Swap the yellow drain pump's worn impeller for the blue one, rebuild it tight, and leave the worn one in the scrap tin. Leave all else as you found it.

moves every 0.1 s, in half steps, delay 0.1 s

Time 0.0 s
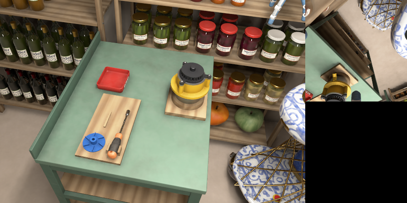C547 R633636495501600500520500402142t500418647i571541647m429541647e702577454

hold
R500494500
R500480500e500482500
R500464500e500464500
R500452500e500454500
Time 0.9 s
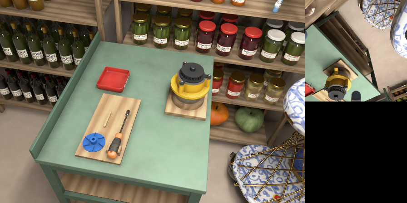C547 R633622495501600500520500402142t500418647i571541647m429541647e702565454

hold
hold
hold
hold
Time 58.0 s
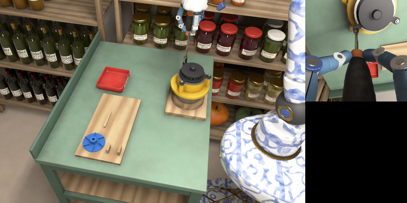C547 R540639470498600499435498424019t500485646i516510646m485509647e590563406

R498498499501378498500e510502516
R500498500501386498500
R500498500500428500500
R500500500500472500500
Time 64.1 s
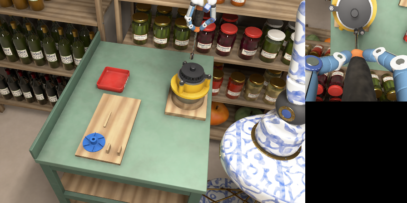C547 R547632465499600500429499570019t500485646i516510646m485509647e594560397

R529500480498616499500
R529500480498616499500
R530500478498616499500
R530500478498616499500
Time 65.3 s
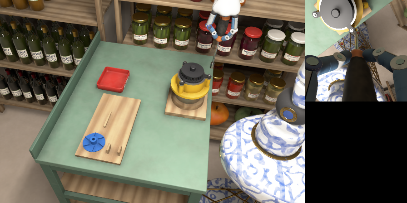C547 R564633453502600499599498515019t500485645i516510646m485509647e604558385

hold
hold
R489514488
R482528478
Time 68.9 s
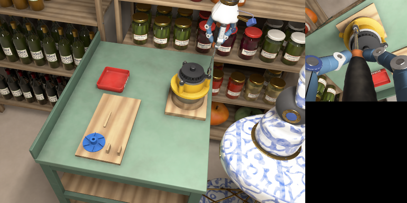C547 R561638450498600501401498488019t500485645i516510646m485509646e607557383

R501500498499622502500
R498498499499622502500
R498500499499622502500
R498500499499624502500
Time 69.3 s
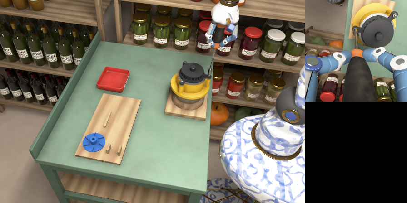C547 R561638450499600503429498570019t500485645i516510646m485509646e607557383

R498500499500622500500
R498498499500622500500
R498498499499622502500
R500498500499622502500
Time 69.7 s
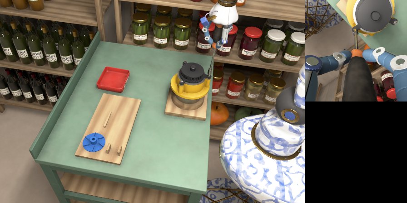C547 R561638450502600502510498599019t500485645i516510646m485509646e606557384

R499500502500622500500
R499500502500622500500t501511495i474490484
R500500500502622501500
R500498500500622503500
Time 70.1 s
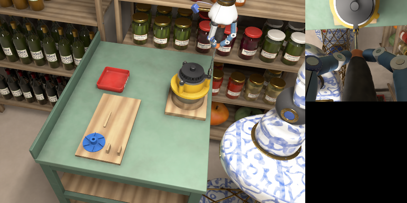C547 R561638450503600500584498555019t500485646i516510646m485509646e605557385

R499498502499624502500
R499500502499614502500
R499500502500572500500
R500498500500528500500
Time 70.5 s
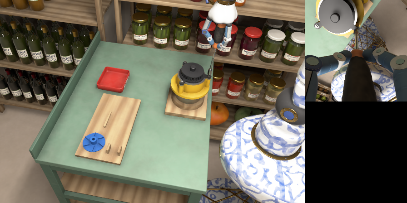C547 R561638450501600498597498475019t500485646i516510646m485509646e604558385

hold
hold
R502508501
R503516500501492498500
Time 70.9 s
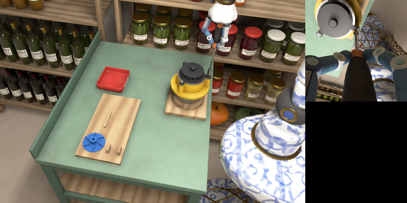C547 R561638450501600498595498469019t500485646i516510646m485509646e604558385

R503512500501450498500
R501504498501404498500
R500504500500382500500
R498502499500376500500
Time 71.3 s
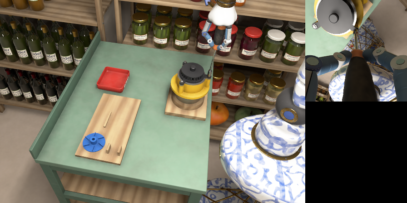C547 R561640450503600500599498514019t500485646i516510646m485509646e604557385

R501502498500376500500
R501502498501376498500t501511495m526492485
R500502500500376497500t501511495
R500502500500376497500t501511495
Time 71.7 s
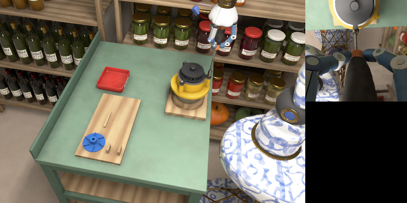C547 R561640450502600502551497586019t500485646i516510646m485509646e605557384

R502502501500376500500t501511495
R503502500500376500500t501511495
R502502501501376498500t501511495
R499502502501374498500t501511495
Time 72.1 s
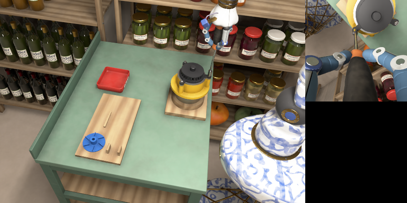C547 R562640450500600503466498594019t500485646i516510646m485509646e607557383

R499502502500376497500t501511495
R500502503498376499500t501511495
R499502502500376500500t501511495
R499502502500376500500t501511495
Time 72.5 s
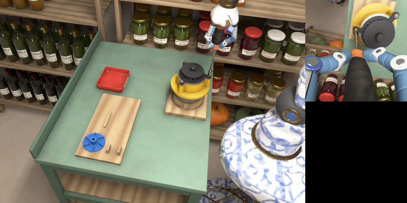C547 R562640450498600502405498531019t500485646i516510646m485509646e607557384

R500502500501376498500t501511495
R499502502501376498500t501511495
R499502502501376498500t501511495
R497502500501376498500t501511495
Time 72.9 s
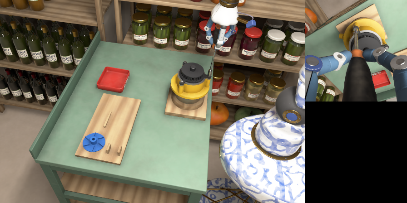C547 R562640451498600500416498446019t500485646i516510646m485509646e606557385

R497502500501376498500t501511495
R498502499500384500500t501511495
R498494499500426500500t501511495
R500488500500478500500t501511495
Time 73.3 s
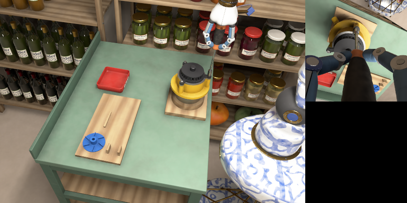C547 R561640450498600498484498401019t500485646i516510646m485509646e606558385

R500488500500542500500t501511495
R500492500500594500500t501511495
R500496500500618500500t501511495
R503498500499622502500t501511495
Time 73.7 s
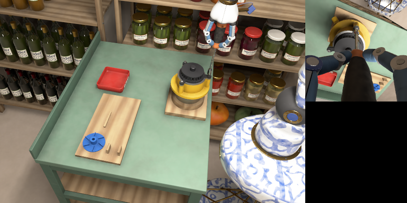C547 R561638451498600499447498415019t500485646i516510646m485509646e607557385

R503500500499624502500t501511495
R501500498499622502500t501511495
R498500499500622500500t501511495
R501498498500622500500t501511495e496500492
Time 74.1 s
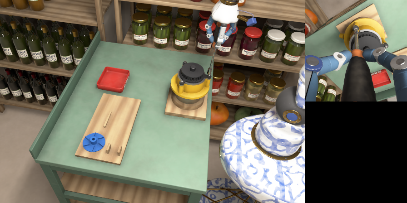C547 R562638450498600501401498488019t500485646i516510646m485509646e607557384

R501498498500622500500t501511495
R501500498499622502500t501511495
R498500499499622502500t501511495
R498500499499624502500t501511495
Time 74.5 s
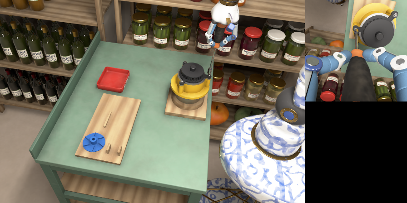C547 R562638450500600502429498570019t500485646i516510646m485509646e606557383

R498498499500622500500t501511494
R498498499502622501500t501511494
R500500500502622501500t501511494
R500500500500622503500t501511495
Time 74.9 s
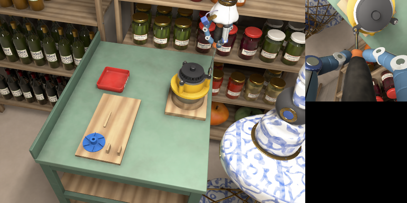C547 R561638450502600502510498599019t500485646i516510646m485509646e606557383

R497498500499622502500t501511495
R497498500499622502500t501511495
R499500502500622500500t501511495
R500500500500622500500t501511495
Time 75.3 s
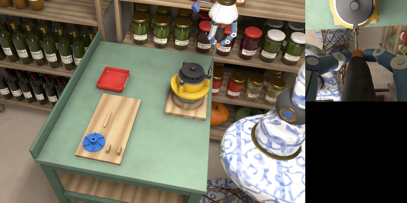C547 R561638450502600500584498554019t500485646i516510646m485509646e604558384

R500498500500622500500t501511495
R499498502502614501500t501511494
R499500502502572501500t501511494
R500500500500528500500t501511494
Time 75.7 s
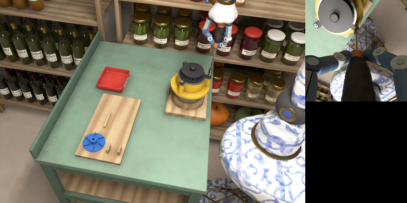C547 R561638450502600499597498475019t500485646i516510646m485509646e604558385

Rt501511495
R500498500500500500500t501511495
R500500500t501511495
R500508500t501511495
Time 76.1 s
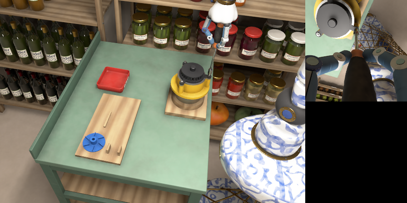C547 R561638450502600498595498469019t500485646i516510646m485509646e604558385

R502516501499492502500t501511495
R502512501498450499500t501511495
R501504498500406500500t501511494
R500502497500382500500t501511495
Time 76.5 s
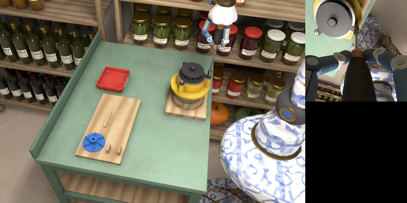C547 R561640450502600498600498493019t500485646i516510646m485509646e604558385

R501502498501378498500t501511495
R502502501501376498500t501511495
R500502500500376500500t501511495
R500502500500376500500t501511495
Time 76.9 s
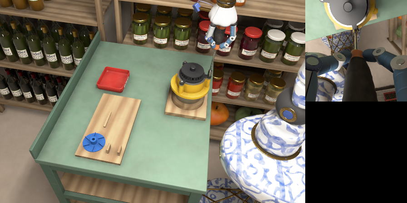C547 R561640450503600501569498573019t500485646i516510646m485509646e605557384

R502502501501376498500t501511495
R502502501501378498500t501511495i474489485
R502502501498378499500t501511495
R502502501498376499500t501511495
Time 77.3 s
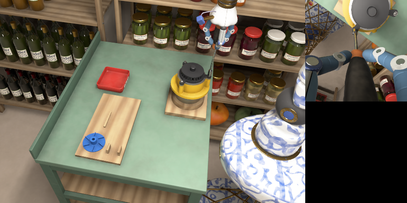C547 R562640450501600503487498599019t500485646i516510646m485509646e606557384

R500502500501376498500t501511495
R500502500501376498500t501511495
R500502500500376500500t501511495
R500502503500376500500t501511495
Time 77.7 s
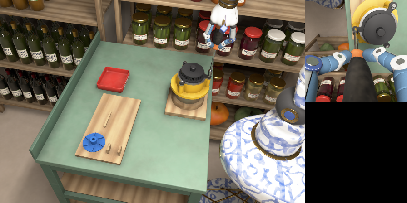C547 R562640450499600503414498552019t500485646i516510646m485509646e607557383

R499502502501376498500t501511495
R499502502501376498500t501511495
R499502502501376498500t501511495
R500502500501376498500t502511495
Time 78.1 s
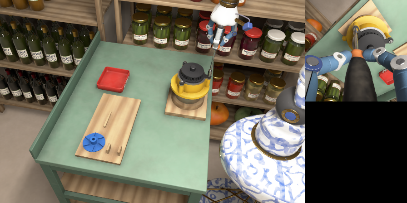C547 R561640450497600501406498466019t500485646i516510646m485509646e607557384

R500502500500376500500t502511495
R499502502500376500500t502511495
R499500502501384498500t502511495
R498494499501426498500t502511495
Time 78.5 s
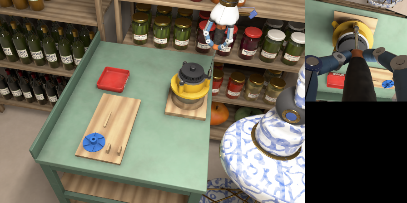C547 R561639451498600498468498405019t500485646i516510646m485509646e606558385

R498488499500480500500t502511495
R500488500500544500500t502511494
R502492501500594500500t502511494
R501496498499618502500t502511494
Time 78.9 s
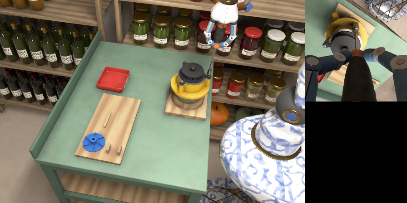C547 R561638451498600499467498406019t500485646i517509646m485509646e606558385

R501498498499622502500t502511495
R501500498500624500500t502511495
R500500500500622500500t502511495
R500498500499622502500t502511495
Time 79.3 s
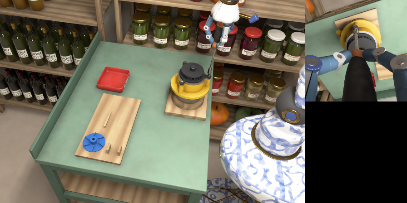C547 R562638450498600501406498467019t500484646i517509646m485509646e607557383

R501498498499622502500t502511495
R501500498500622500500t502511495
R500500500500622500500t502511494i474490484
R498498499499622502500t502511494
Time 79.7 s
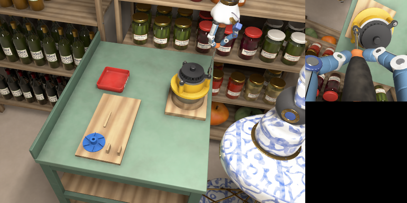C547 R562638450499600503415498553019t500484646i517509646m485509646e607557383

R498498499499622502500t502511495
R500500500500622500500t502511495
R500500500500622500500t502511495
R498498499499622502500t502511495
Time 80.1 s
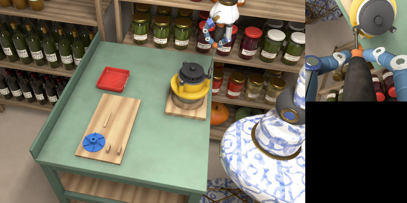C547 R562638450502600502488498599019t500485646i517509646m485509646e606557384

R498498499500622503500t502511495
R499500502500624500500t502511495m525492486
R499500502500622500500t502511495
R499500502500622500500t502511495
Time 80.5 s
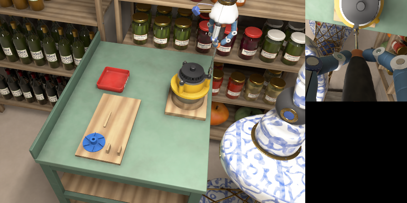C547 R561638450503600500570498571019t500485646i517509646m485509646e605558385

R500498500500622500500t502511495
R500498500500624500500t502511494
R499500502502614501500t502511494
R500500500502572501500t502511495
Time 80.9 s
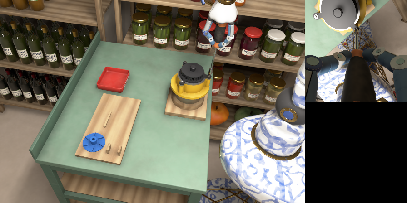C547 R561637450502600498600497491019t500485646i517510646m485509646e604558385

R500498500500528500500t502511495
Rt502511495
Rt502511495
R500502500t502511495
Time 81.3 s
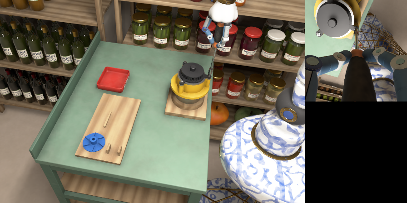C547 R561637450502600498595498469019t500485646i517509646m485509646e604558385

R500508500t502511495
R500516500500492503500t502511495
R500512500500450503500t502511495
R501504498500406500500t502511495
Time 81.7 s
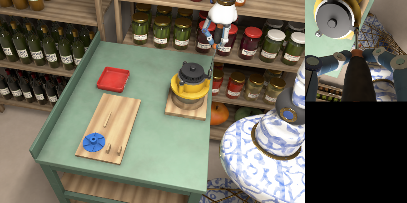C547 R561639450501600498597499475019t500485646i516509646m485509646e604558385

R501504498501382498500t502511495
R501502498501376498500t502511495
R501502498501376498500t502511495
R500502500500378500500t502511495
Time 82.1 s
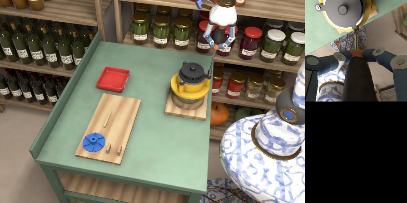C547 R561639450502600500583498555019t500485646i516509646m485509646e605558385

R502502501500376500500t502511495
R502502501501376498500t502511495
R502502501501376498500t502511495
R500502500501376498500t502511495
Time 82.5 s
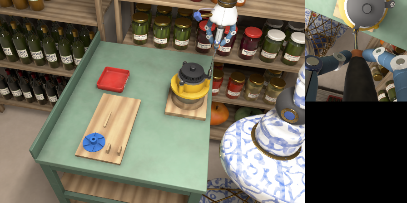C547 R561639450501600502509498600019t500485646i517509646m485509646e606557384

R500502500500376500500t502511495
R502502501500376500500t502511495
R502502501501376498500t502511495
R500502500501376498500t502511495
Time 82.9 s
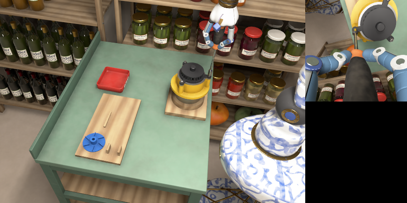C547 R562639450499600502428498569019t500485646i516509646m485509646e607557383

R499502502501378498500t502511495
R499502502501376498500t502511495
R499502502501376498500t502511495
R500502500501376498500t502511495
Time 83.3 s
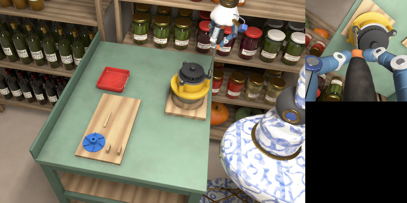C547 R562639450498600502401498487019t500485646i516510646m485509646e607557384

R499502502501376498500t502511495
R499502502500376500500t502511495
R499502502498376499500t502511495i474491485
R498502499501384498500t502511494
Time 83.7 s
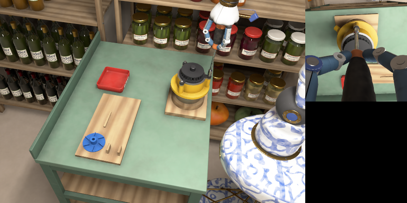C547 R561639451497600499448498415019t500485646i516510646m485509646e606558385

R498494499501426498500t502511494
R501488498500478500500t502511495i474490485
R500488500499544502500t502511495
R500492500499594502500t502511495
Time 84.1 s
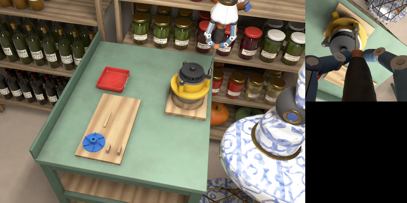C547 R561638450498600498484498401019t500485646i516510646m485509647e606558385

R500496500500618500500t502511495e498498490
R502498501500622500500t502511495
R503500500500624500500t502511495
R501500498499622502500t502511495
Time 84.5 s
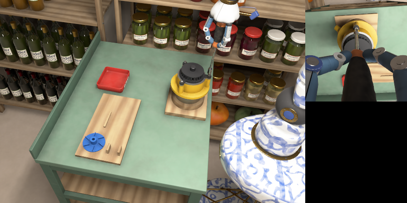C547 R561637451498600501415498447019t500485646i516510646m485509647e606557383

R500500500499622502500t502511495
R498498499499622502500t502511495
R498498499499622502500t502511494
R501500498499622502500t502511494
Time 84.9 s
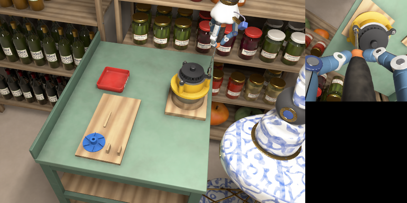C547 R561637450499600502405498532019t500485646i516510646m485509647e606557383

R500500500500622500500t502511494
R500500500498622499500t502511495
R498498499499624502500t502511495
R500498500499624502500t502511495
